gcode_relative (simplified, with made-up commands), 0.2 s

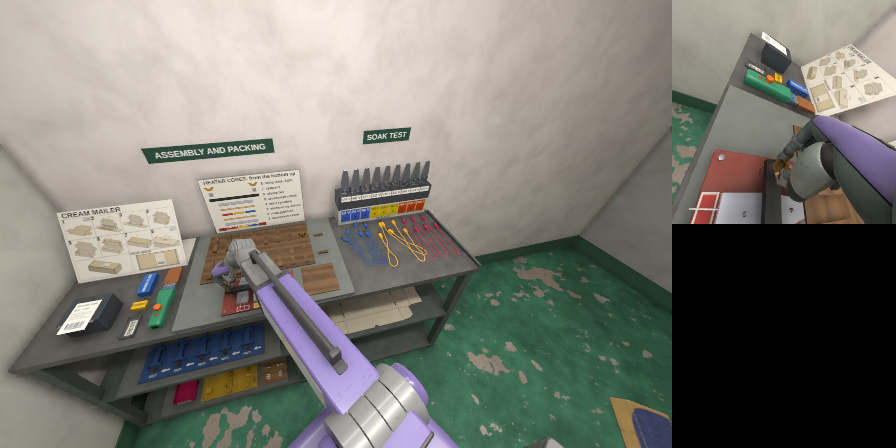R 706 58 877, -2 0 -100, 81 59 -2, 0, tips 10 39 121, 17 61 122, 7 33 74, -8 28 66, -17 31 57. Base. Camera 20 114 1618, 59 -52 -62, -66 -75 0

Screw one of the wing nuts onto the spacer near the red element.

G91 G1 X0.4 Y1.2 Z0.0 A0.1 B-0.4 C-22.6 S0.0
M100 (thumb) 1.3 -0.3 0.0
M100 (middle) 0.0 -0.5 -2.3
